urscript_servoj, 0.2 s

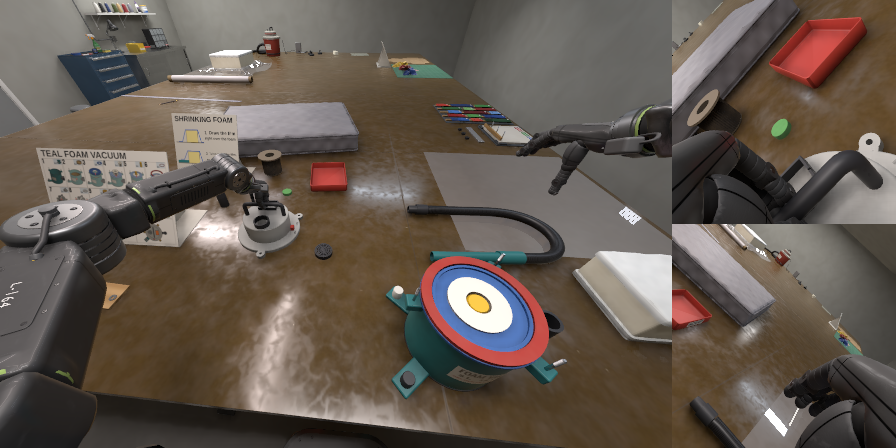R joints 139 75 -120 105 89 -54 21, 548 -345 353, 25 5 -97, 95 20 26, 81, tips 13 -10 103, 18 89 104, 3 90 105, -11 90 102, -24 88 86. L joints 87 42 -97 66 73 -48 31, 692 286 113, 0 0 -100, -100 3 0, 2, tips 15 -31 104, 18 -46 106, 4 -45 105, -10 -48 101, -23 -45 91. Torso joints 753. Base. Head 5 43. Camera 139 7 568, 73 6 -69, 8 -100 0
servoj([2.4255, 1.3055, -2.0940, 1.8402, 1.5593, -0.9451, 0.3656]) # right
rq_move(0) # right
set_thumb([0.013, -0.010, 0.103]) # right
set_index([0.018, 0.089, 0.104]) # right
set_middle([0.003, 0.090, 0.105]) # right
set_ring([-0.011, 0.090, 0.102]) # right
set_little([-0.024, 0.088, 0.086]) # right
servoj([1.5177, 0.7324, -1.6851, 1.1580, 1.2790, -0.8328, 0.5343]) # left
rq_move(249) # left
set_thumb([0.015, -0.031, 0.104]) # left
set_index([0.018, -0.046, 0.106]) # left
set_middle([0.004, -0.045, 0.105]) # left
set_ring([-0.010, -0.048, 0.101]) # left
set_little([-0.023, -0.045, 0.091]) # left
set_torso([0.753])
set_base([0.000, 0.000, 0.0000])
set_head([0.0786, 0.7504])

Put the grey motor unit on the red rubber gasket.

servoj([2.4272, 1.3097, -2.0937, 1.8439, 1.5579, -0.9464, 0.3657]) # right
set_middle([0.003, 0.089, 0.105]) # right
servoj([1.5238, 0.7373, -1.6836, 1.1668, 1.2791, -0.8390, 0.5387]) # left
rq_move(255) # left
set_thumb([0.018, -0.065, 0.082]) # left
set_index([0.015, -0.023, 0.093]) # left
set_middle([0.004, -0.034, 0.099]) # left
set_ring([-0.010, -0.045, 0.100]) # left
set_little([-0.022, -0.044, 0.091]) # left
